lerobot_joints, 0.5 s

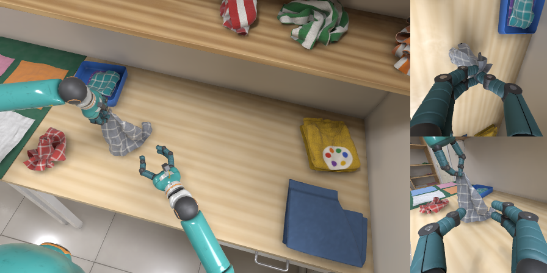R joints 33 64 -4 129 70 -26 90, 532 -157 968, 67 72 -14, 73 -68 0, 46, tips 0 -32 145, 12 31 147, -12 31 147. L joints 139 46 -92 82 -84 79 67, 620 44 1014, 37 2 -93, 93 4 37, 0, tips 0 4 142, 12 -7 144, -12 -6 144. Torso joints 381. Base. Camera 111 -402 1842, 53 8 -84, 25 -97 6
{"right_j1.pos": 33.0, "right_j2.pos": 64.2, "right_j3.pos": -3.5, "right_j4.pos": 128.9, "right_j5.pos": 69.6, "right_j6.pos": -26.4, "right_j7.pos": 89.8, "right_grip.pos": 36, "right_thumb_x.pos": 0.0, "right_thumb_y.pos": -31.9, "right_thumb_z.pos": 145.4, "right_index_x.pos": 11.5, "right_index_y.pos": 30.9, "right_index_z.pos": 146.8, "right_middle_x.pos": -11.5, "right_middle_y.pos": 30.7, "right_middle_z.pos": 146.8, "left_j1.pos": 139.1, "left_j2.pos": 46.4, "left_j3.pos": -92.3, "left_j4.pos": 82.0, "left_j5.pos": -83.7, "left_j6.pos": 79.3, "left_j7.pos": 67.1, "left_grip.pos": 0, "left_thumb_x.pos": 0.0, "left_thumb_y.pos": 4.1, "left_thumb_z.pos": 142.2, "left_index_x.pos": 11.5, "left_index_y.pos": -6.9, "left_index_z.pos": 144.3, "left_middle_x.pos": -11.5, "left_middle_y.pos": -6.2, "left_middle_z.pos": 144.0, "t1.pos": 381.0, "forward.pos": 0.0, "left.pos": 0.0, "turn_left.pos": 0.0}

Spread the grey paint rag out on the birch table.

{"right_j1.pos": 33.0, "right_j2.pos": 64.2, "right_j3.pos": -3.5, "right_j4.pos": 128.8, "right_j5.pos": 69.5, "right_j6.pos": -26.5, "right_j7.pos": 89.8, "right_grip.pos": 36, "right_thumb_x.pos": 0.0, "right_thumb_y.pos": -31.5, "right_thumb_z.pos": 145.4, "right_index_x.pos": 11.5, "right_index_y.pos": 30.8, "right_index_z.pos": 146.8, "right_middle_x.pos": -11.5, "right_middle_y.pos": 31.0, "right_middle_z.pos": 146.8, "left_j1.pos": 147.4, "left_j2.pos": 49.4, "left_j3.pos": -90.2, "left_j4.pos": 85.4, "left_j5.pos": -89.1, "left_j6.pos": 81.9, "left_j7.pos": 69.9, "left_grip.pos": 0, "left_thumb_x.pos": 0.0, "left_thumb_y.pos": -17.3, "left_thumb_z.pos": 128.4, "left_index_x.pos": 11.5, "left_index_y.pos": 10.5, "left_index_z.pos": 135.8, "left_middle_x.pos": -11.5, "left_middle_y.pos": 10.3, "left_middle_z.pos": 135.2, "t1.pos": 380.9, "forward.pos": 0.0, "left.pos": 0.0, "turn_left.pos": 0.0}
